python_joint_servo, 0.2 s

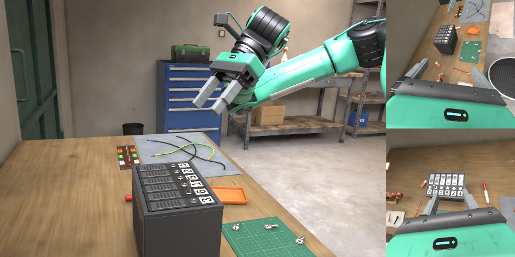R joints 53 37 -40 122 -143 98 49, 634 -193 295, 68 6 -73, 6 -100 -3, 60. L joints 42 44 -13 117 -87 86 -52, 561 212 360, 27 -76 -59, -91 0 -42, 110. Torso joints 673. Camera 935 330 422, -44 -85 -28, -89 45 4
right.servo_j([0.921, 0.651, -0.700, 2.126, -2.494, 1.717, 0.862])
right.gripper.move(0.060)
left.servo_j([0.728, 0.767, -0.221, 2.039, -1.519, 1.502, -0.904])
left.gripper.move(0.110)
torso.move(0.673)

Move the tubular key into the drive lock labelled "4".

right.servo_j([1.014, 0.574, -0.893, 2.013, -2.578, 1.707, 1.011])
left.servo_j([0.726, 0.766, -0.221, 2.040, -1.520, 1.500, -0.905])
torso.move(0.674)
